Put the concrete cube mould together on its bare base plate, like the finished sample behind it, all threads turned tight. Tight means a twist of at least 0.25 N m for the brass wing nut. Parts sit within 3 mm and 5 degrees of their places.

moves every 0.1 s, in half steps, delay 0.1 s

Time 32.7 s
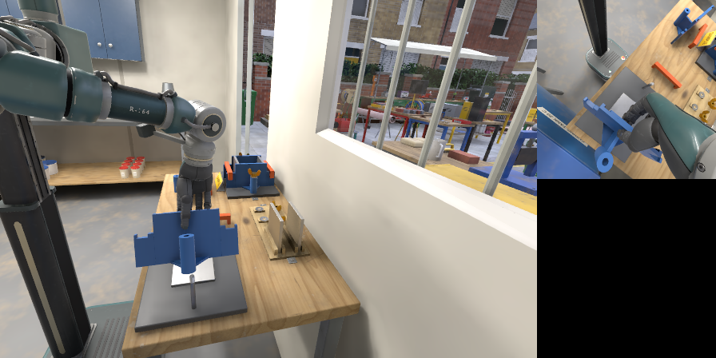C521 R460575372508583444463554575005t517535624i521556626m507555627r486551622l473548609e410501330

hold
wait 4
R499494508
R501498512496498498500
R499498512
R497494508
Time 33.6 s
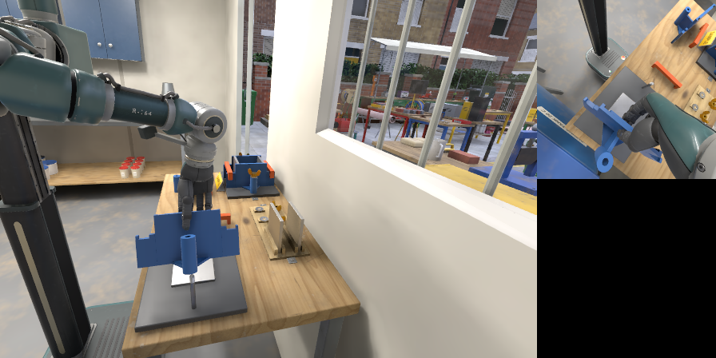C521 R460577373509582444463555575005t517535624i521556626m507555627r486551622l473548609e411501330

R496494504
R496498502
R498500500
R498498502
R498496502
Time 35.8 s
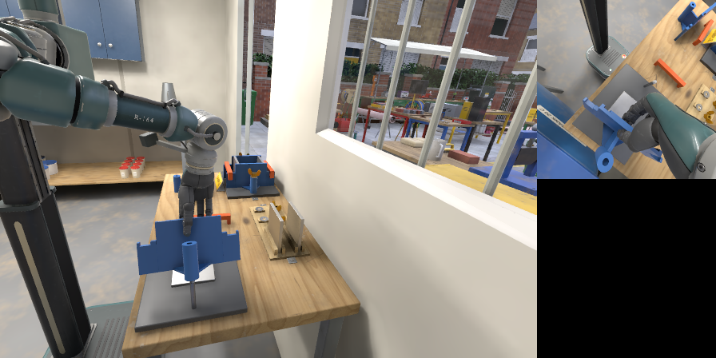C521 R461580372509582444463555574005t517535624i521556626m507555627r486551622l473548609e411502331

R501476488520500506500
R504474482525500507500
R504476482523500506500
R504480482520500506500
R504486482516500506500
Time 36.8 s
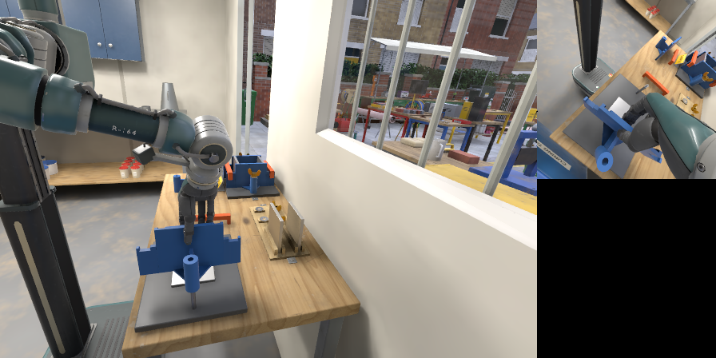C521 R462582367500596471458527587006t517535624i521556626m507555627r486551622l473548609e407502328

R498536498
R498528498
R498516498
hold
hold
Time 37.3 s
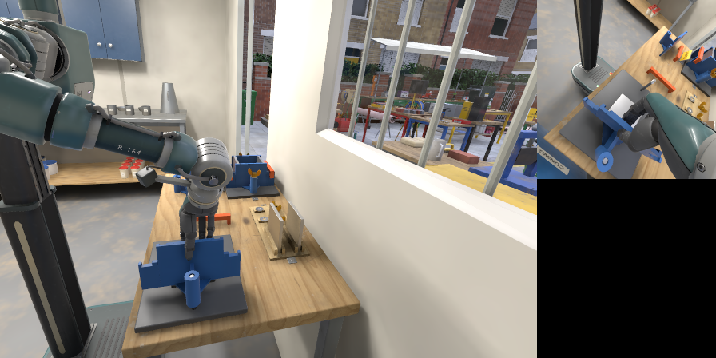C521 R463590366500596471458527587006t517535624i521556626m507555627r486551622l473548609e409504329

hold
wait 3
R498496500496504498500
R498502500
R498506500496504498500
R498506500e510500505
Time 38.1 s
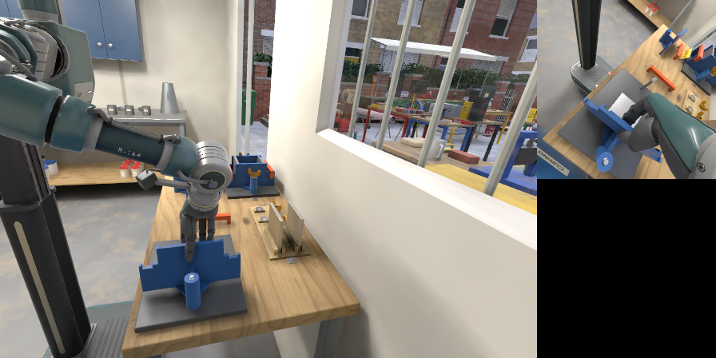C521 R463592366500596471460527588006t517535624i521556626m507555627r486551622l473548609e409505329

R498506500e513502507
R498504498e508502505
R496502500e508506505
R496500500e510504505
Re506504503
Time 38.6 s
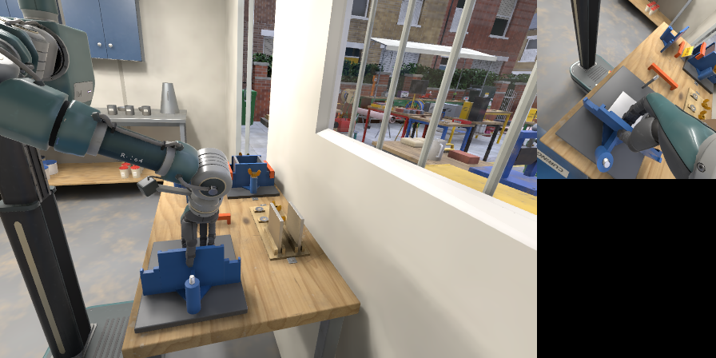C521 R463594367500596471460527588005t517535624i521556626m507555627r487551622l473548609e410505330

hold
hold
hold
R496508498498500500500t502525489i499483493m498488494r501495498
R496506498t500509497i500494498m499496498r500498499
Rt500499500i500501500m501501500r500501500
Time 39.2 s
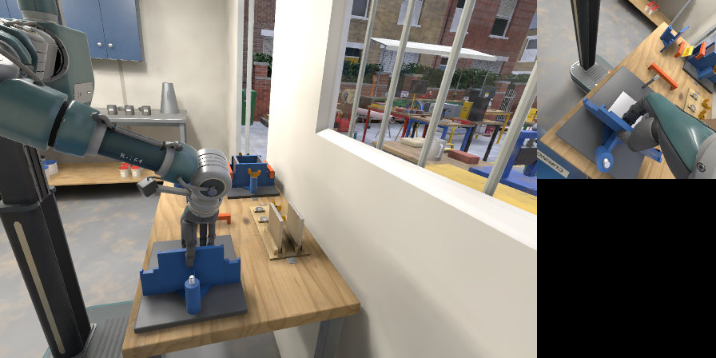C521 R463594366500596471460526588006t517534624i520555626m506554627r487551622l473548609e410506330

R498502498i500502500m502502500r500502500l500502500
Rt500499500i500502500m501503500r500503500l500503500
R496496500t500498500i500502500m500503500r500503500l500504500
R496476500t499495500i500506500m500507500r500507500l499507500
R496454502t499490500i500513499m500511499r500517500l498517501
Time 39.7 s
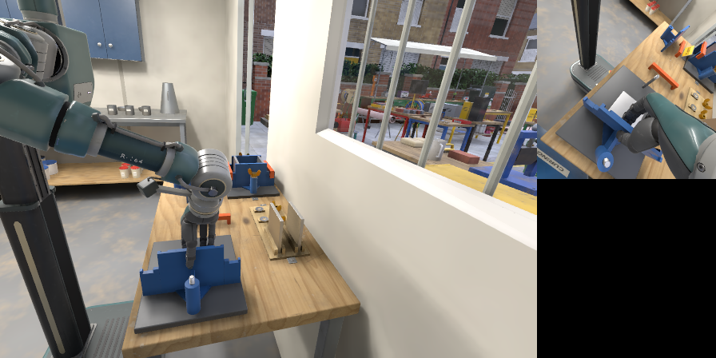C521 R463594366500595470460527588013t517532624i521560626m507559627r486555622l473551609e410505330

R496440504t499487500i500517498m498513498r500520500l499522501
R496440504t499490500i500512499m499510499r501514499l500516501
R498450502t499496500i500505500m498507499r501507499l501510500
R498464502l500506499
R498480502l500504499
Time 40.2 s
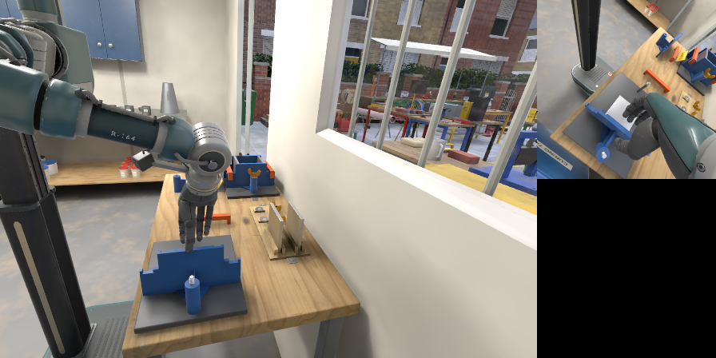C521 R463581366500595470460528587041t515519624i521576625m505574625r487575621l472574610e407502328

Ri500499500m499500500
hold
hold
R489498531507510489500
R478498564516522477500
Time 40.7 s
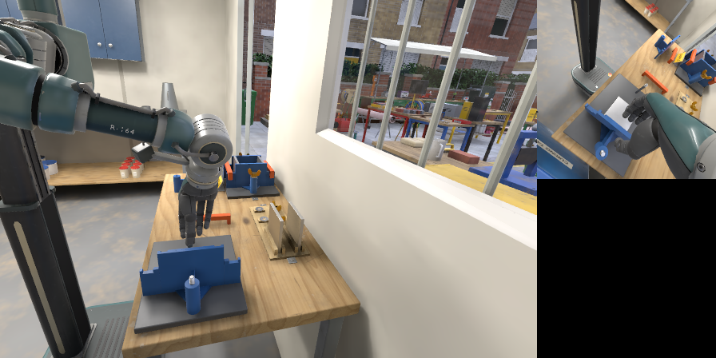C521 R463579368502596471463527589040t515520624i521575625m504574625r487575621l472577609e406501327

R467498593525534466500
R461500609532540463500
R460500619536544461500
R462502619538544465500
R468500599533536475500
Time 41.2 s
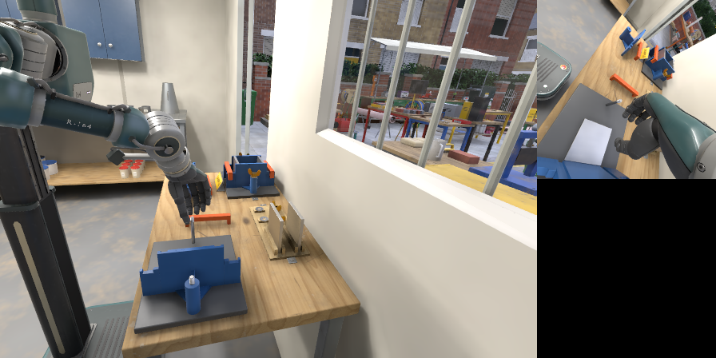C521 R455579395525597492502508600040t515520624i521575625m504574625r487575621l472577609e393499321

R476498578526526484500
R482498563521522490500
R480500560519520494500
R478502564516520498500
R477500570516522500500
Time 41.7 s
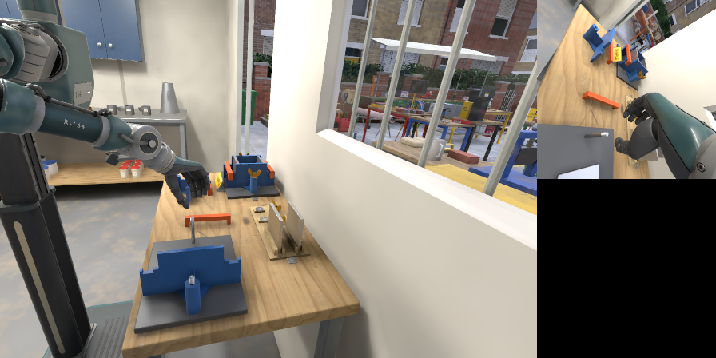C521 R450579412532595504522489597040t515520624i521575625m504574625r487575621l472577609e395501322

R479500572518524502500
R478500576520528502500
R475500594522536506500
R469498614527542509500
R468498623529546511500
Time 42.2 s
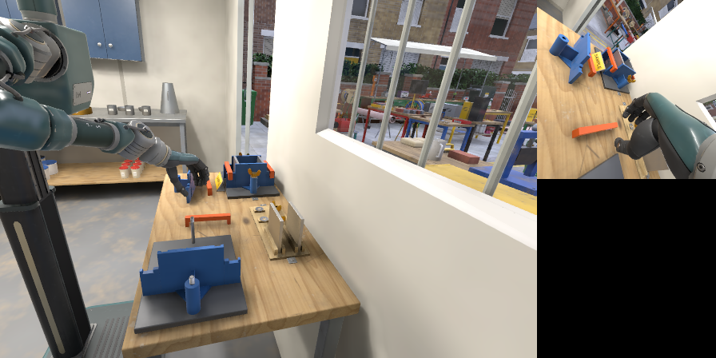C521 R444579435530595512548474584040t515520624i521575625m504574625r487575621l472577609e407516330

R466498625527546513500
R466498625523546516500
R466498625520546520500
R468500625515546528500
R466500625509546531500
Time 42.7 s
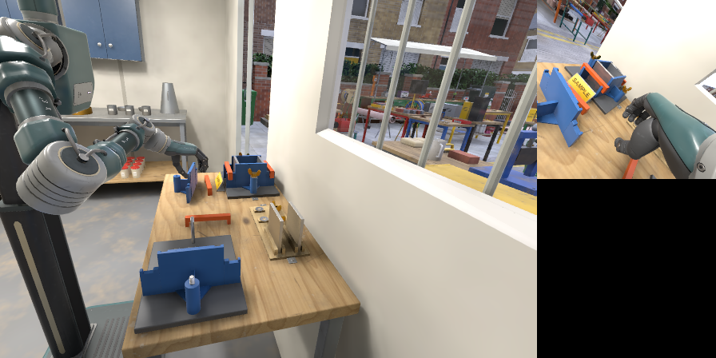C521 R437579467520596521581472551040t515520624i521575625m504574625r487575621l472577609e417550362

R468498625505544533500e506578683
R466502621505544533500e493556678
R471508610503540528500e487534655
R473518590502532524500e486518623
R482526557500520516500
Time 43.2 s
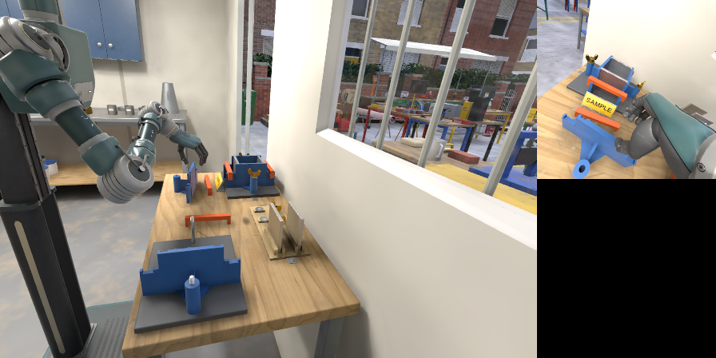C521 R429581495501598521598496517040t515520624i521575625m504574625r487575621l472577609e416564403

R491530529499512508500
R495520510
hold
hold
hold
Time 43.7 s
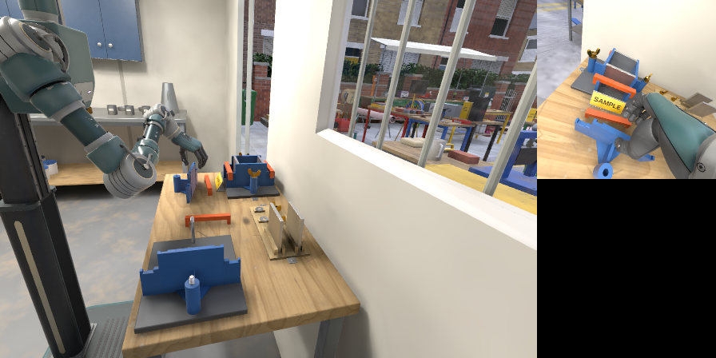C521 R428586499498598520599499511040t515520624i521575625m504574625r487575621l472577609e414565408

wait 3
R498518498500500502500t500504500i500495500m500495500r500495500l500494500
R496538496502498502500
R494550495t500504500i500495500m500495500l500494500
R496548498t500503500i500495500m500495500r500496500l500495500
R498540500t500503500i500495500m500495500r500496500l500495500e495504489
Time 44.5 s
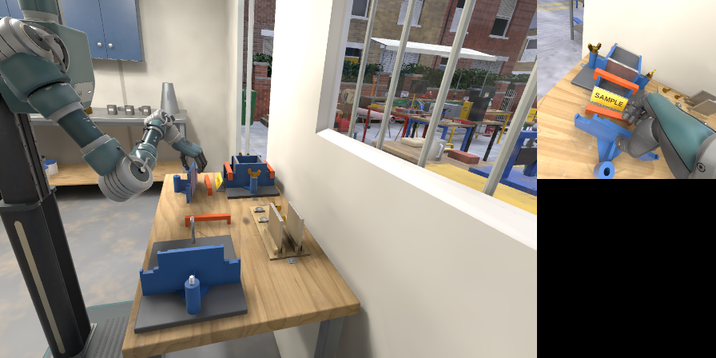C521 R428593498497598521599500512031t515524624i521569625m504569625r487571621l472571609e411567404

R498534502i500495500m500495500r500496500l500495500e497502492
R498518502t500503500i500495500m500495500r500496500l500495500
Rt500503500i500495500m500495500r500496500l500495500
Rt500503500i500495500m500495500r500496500l500495500
Rt500504500i500495500m500495500r500496500l500495500
